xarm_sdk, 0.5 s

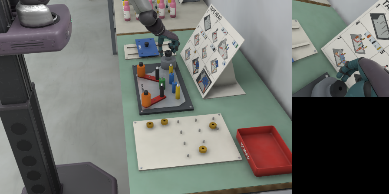R 561 260 90, 0 0 -100, 90 43 0, 49, tips 15 15 124, 23 79 125, 7 79 125, -10 41 66, -21 39 60. Base. Camera 330 -1174 845, 7 82 -57, 99 -11 -3
arm.set_servo_cartesian([560.9, 259.8, 89.9, -179.9, 0.1, 115.7])
arm.set_gripper_position(433)
arm.move_thumb(15.3, 14.9, 124.4)
arm.move_index(23.3, 78.7, 125.0)
arm.move_middle(6.8, 79.0, 125.1)
arm.move_ring(-9.8, 40.6, 65.8)
arm.move_little(-21.1, 38.8, 59.7)
base.move(0.0, 0.0, 0.0)

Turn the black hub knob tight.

arm.set_servo_cartesian([598.5, 249.7, 92.8, -179.9, 0.1, 115.7])
arm.set_gripper_position(432)
arm.move_thumb(15.2, 15.2, 124.4)
arm.move_middle(6.7, 79.7, 125.1)
arm.move_ring(-9.8, 40.6, 65.6)
arm.move_little(-20.8, 38.7, 59.8)
base.move(-0.2, -0.2, 0.0)
